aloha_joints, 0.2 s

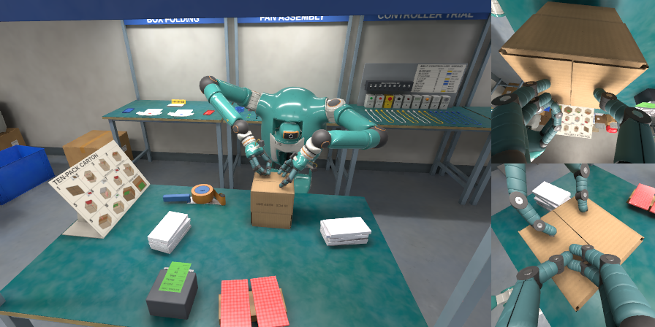R joints 130 57 -117 109 105 -14 94, 532 7 205, 30 63 -71, 90 -43 0, 0, tips 0 -9 143, 12 2 146, -12 -2 140. L joints 87 59 -53 91 -76 70 63, 559 84 206, 8 -57 -82, 97 24 -7, 64, tips 0 40 146, 12 -41 146, -12 -41 146. Torso joints 435. Base. Camera 1474 287 765, -82 -33 -46, -37 93 -1
[1.514, 1.023, -0.928, 1.586, -1.333, 1.215, 1.099, 0.51, 0.000, 0.040, 0.146, 0.012, -0.041, 0.146, -0.012, -0.041, 0.146, 2.267, 0.999, -2.038, 1.899, 1.836, -0.241, 1.648, 0.00, 0.000, -0.009, 0.143, 0.012, 0.002, 0.146, -0.012, -0.002, 0.140, 0.435, 0.000, 0.000, 0.000]

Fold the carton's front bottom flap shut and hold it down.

[1.511, 1.014, -0.935, 1.573, -1.335, 1.220, 1.093, 0.50, 0.000, 0.038, 0.146, 0.012, -0.042, 0.147, -0.012, -0.042, 0.147, 2.260, 0.990, -2.042, 1.892, 1.833, -0.244, 1.647, 0.00, 0.000, -0.008, 0.143, 0.012, 0.002, 0.146, -0.012, 0.007, 0.146, 0.434, 0.000, 0.000, 0.000]
